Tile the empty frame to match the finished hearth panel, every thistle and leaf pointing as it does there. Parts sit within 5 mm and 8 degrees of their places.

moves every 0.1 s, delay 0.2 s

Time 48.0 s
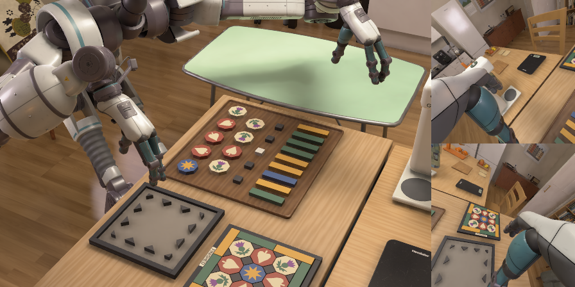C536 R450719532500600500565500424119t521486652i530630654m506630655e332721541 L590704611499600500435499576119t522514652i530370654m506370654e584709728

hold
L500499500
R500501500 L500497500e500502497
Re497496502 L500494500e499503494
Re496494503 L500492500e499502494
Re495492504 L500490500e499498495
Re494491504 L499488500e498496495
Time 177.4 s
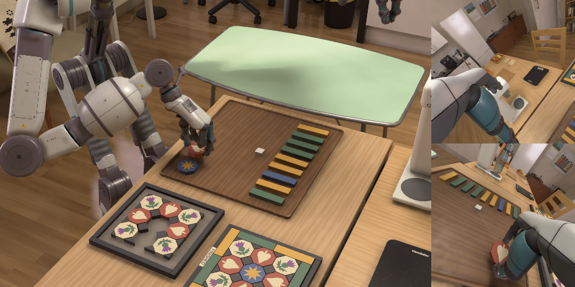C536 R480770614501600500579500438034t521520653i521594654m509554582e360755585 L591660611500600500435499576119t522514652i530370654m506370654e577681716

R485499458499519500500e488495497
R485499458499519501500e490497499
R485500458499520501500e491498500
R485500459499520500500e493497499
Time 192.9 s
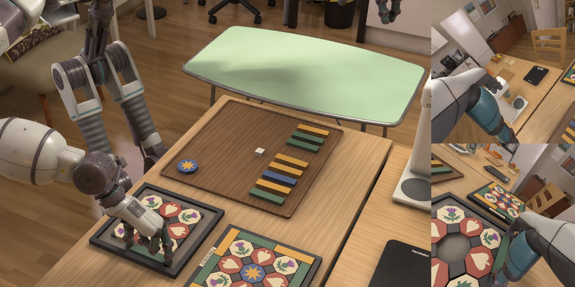C536 R452776514501600500588499452066t522499654i521616655m509556578e321691553 L590660611500600500435499576119t522514652i530370654m506370654e577681716

hold
hold
R500500500t500507501i501493501
Rt500502500i500498500
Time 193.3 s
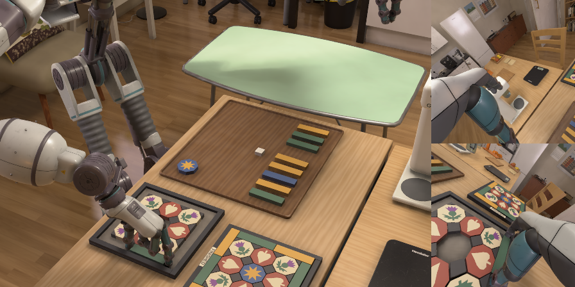C536 R452777514501600500588499452066t522499654i521616655m509556578e321691553 L590660611500600500435499576119t522514652i530370654m506370654e577681716

Rt500499500i500501500
hold
Ri500501500
Rt500499500
Rt500497500i500503500
Rt500493500i500507500m500499504
Rm500499507
Ri500504500m500500507
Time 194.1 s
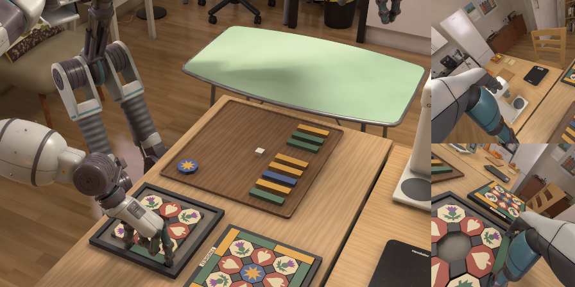C536 R452777514501600500588499452071t522496653i521619655m509556578e321691553 L590660611500600500435499576119t522514652i530370654m506370654e577681716

Rm500500508
Rm500500507
Rm500500505
Rm500500503
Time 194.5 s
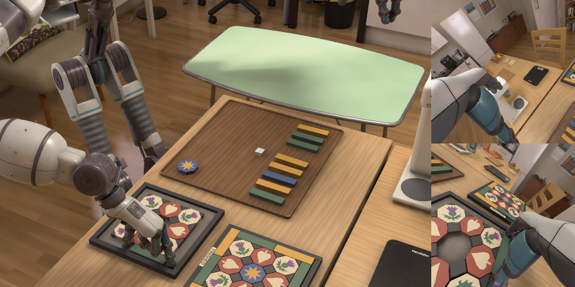C536 R452777514501600500588499452079t522490653i521626654m509555587e321691553 L590660611500600500435499576119t522514652i530370654m506370654e577681716

hold
hold
R500497500t500502500i500499500
R501494500
R504488502i500501500
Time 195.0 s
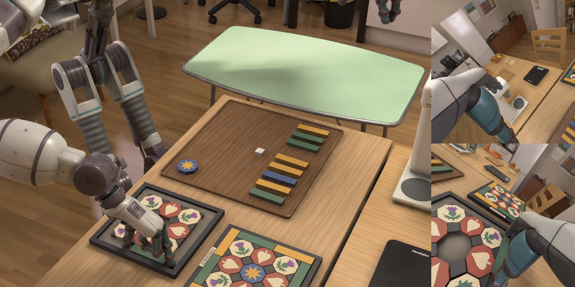C536 R452777514501600500588499452079t522490653i521625654m509554593e321691553 L590660611500600500435499576119t522514652i530370654m506370654e577681716

R509485507
R523486517
R537491527
R545495531e533518490
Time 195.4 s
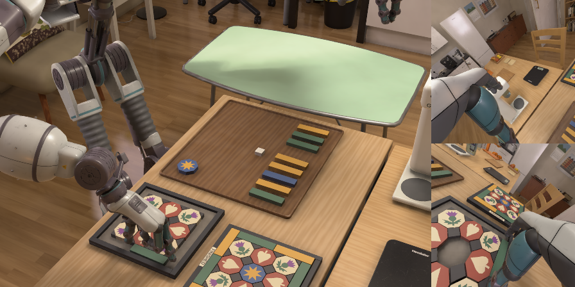C536 R454772515501600500588499452075t522492653i521622655m509554593e322691553 L590660611500600500435499576119t522514652i530370654m506370654e577681716

R547498532e537519491
R547499533e538522493
R546500534e541523494
R546500534500501500500e543523495
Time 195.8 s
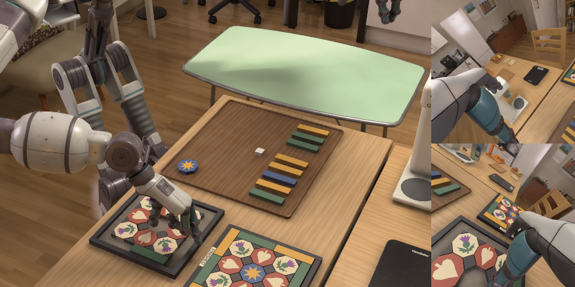C536 R469769526501600500588500452076t522492653i521623655m509554593e334698549 L590660611500600500435499576119t522514652i530370654m506370654e577681716

R547499533e545521497
R547500533e546521499
R547500533e548520501
R546501534e549519503
